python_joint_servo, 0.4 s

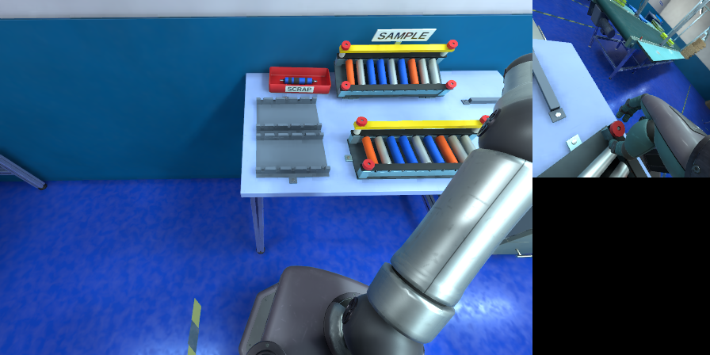R joints 16 50 -6 53 -30 90 113, 576 -293 56, 0 0 -100, -64 -76 0, 41, tips 15 19 125, 24 75 125, 6 75 125, -10 41 64, -21 39 58. Torso joints 508. Base. Camera 8 176 574, 50 18 -85, 34 -94 0
arm.servo_j([0.277, 0.869, -0.112, 0.933, -0.515, 1.579, 1.971])
arm.gripper.move(0.041)
arm.move_thumb(0.015, 0.019, 0.125)
arm.move_index(0.024, 0.075, 0.125)
arm.move_middle(0.006, 0.075, 0.125)
arm.move_ring(-0.010, 0.041, 0.064)
arm.move_little(-0.021, 0.039, 0.058)
torso.move(0.508)
base.move(0.000, 0.000, 0.000)

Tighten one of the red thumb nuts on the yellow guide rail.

arm.servo_j([0.290, 0.760, -0.063, 1.075, -0.603, 1.417, 1.806])
arm.gripper.move(0.042)
arm.move_thumb(0.016, 0.018, 0.125)
arm.move_ring(-0.010, 0.041, 0.065)
arm.move_little(-0.021, 0.039, 0.059)
torso.move(0.507)
